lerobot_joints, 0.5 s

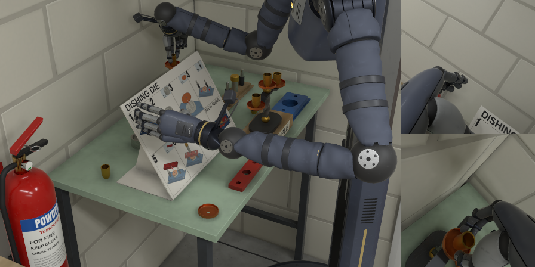R joints 15 14 14 93 -29 -108 80, 442 -488 176, 0 0 -100, -29 -96 0, 28, tips 16 25 124, 24 68 126, 6 69 125, -9 39 58, -22 39 53. L joints -9 42 -23 113 19 7 82, 476 133 303, 36 -91 -18, -90 -29 -32, 96, tips 15 12 123, 21 -106 124, 4 -106 125, -13 -107 122, -28 -104 102. Torso joints 943. Base. Camera 447 1399 989, -4 -86 -51, -100 6 -2
{"right_j1.pos": 14.7, "right_j2.pos": 14.5, "right_j3.pos": 13.5, "right_j4.pos": 92.9, "right_j5.pos": -28.6, "right_j6.pos": -108.4, "right_j7.pos": 80.3, "right_grip.pos": 30, "right_thumb_x.pos": 16.0, "right_thumb_y.pos": 25.2, "right_thumb_z.pos": 124.0, "right_index_x.pos": 24.4, "right_index_y.pos": 67.9, "right_index_z.pos": 125.6, "right_middle_x.pos": 6.1, "right_middle_y.pos": 69.3, "right_middle_z.pos": 125.4, "right_ring_x.pos": -9.3, "right_ring_y.pos": 39.5, "right_ring_z.pos": 58.3, "right_little_x.pos": -21.5, "right_little_y.pos": 39.2, "right_little_z.pos": 53.1, "left_j1.pos": -9.2, "left_j2.pos": 41.5, "left_j3.pos": -22.6, "left_j4.pos": 113.4, "left_j5.pos": 19.1, "left_j6.pos": 6.9, "left_j7.pos": 82.5, "left_grip.pos": 100, "left_thumb_x.pos": 15.0, "left_thumb_y.pos": 12.0, "left_thumb_z.pos": 123.1, "left_index_x.pos": 21.1, "left_index_y.pos": -105.6, "left_index_z.pos": 124.2, "left_middle_x.pos": 4.0, "left_middle_y.pos": -106.2, "left_middle_z.pos": 125.3, "left_ring_x.pos": -12.6, "left_ring_y.pos": -106.9, "left_ring_z.pos": 121.5, "left_little_x.pos": -28.1, "left_little_y.pos": -104.4, "left_little_z.pos": 102.2, "t1.pos": 943.1, "forward.pos": 0.0, "left.pos": 0.0, "turn_left.pos": 0.0}

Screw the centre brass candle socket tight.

{"right_j1.pos": 0.3, "right_j2.pos": 23.7, "right_j3.pos": 13.3, "right_j4.pos": 105.0, "right_j5.pos": -7.0, "right_j6.pos": -88.5, "right_j7.pos": 54.2, "right_grip.pos": 32, "right_thumb_x.pos": 15.0, "right_thumb_y.pos": 24.2, "right_thumb_z.pos": 124.0, "right_index_x.pos": 23.4, "right_index_y.pos": 69.3, "right_index_z.pos": 125.6, "right_middle_x.pos": 6.0, "right_middle_y.pos": 69.3, "right_middle_z.pos": 125.4, "right_ring_x.pos": -9.3, "right_ring_y.pos": 39.5, "right_ring_z.pos": 60.8, "right_little_x.pos": -21.5, "right_little_y.pos": 39.2, "right_little_z.pos": 55.6, "left_j1.pos": -9.1, "left_j2.pos": 41.4, "left_j3.pos": -22.7, "left_j4.pos": 113.3, "left_j5.pos": 19.1, "left_j6.pos": 6.8, "left_j7.pos": 82.4, "left_grip.pos": 100, "left_thumb_x.pos": 15.0, "left_thumb_y.pos": 12.0, "left_thumb_z.pos": 123.1, "left_index_x.pos": 21.1, "left_index_y.pos": -105.6, "left_index_z.pos": 124.2, "left_middle_x.pos": 4.0, "left_middle_y.pos": -106.2, "left_middle_z.pos": 125.3, "left_ring_x.pos": -12.6, "left_ring_y.pos": -106.9, "left_ring_z.pos": 121.5, "left_little_x.pos": -28.1, "left_little_y.pos": -104.4, "left_little_z.pos": 102.2, "t1.pos": 943.4, "forward.pos": 0.1, "left.pos": 0.0, "turn_left.pos": 0.0}
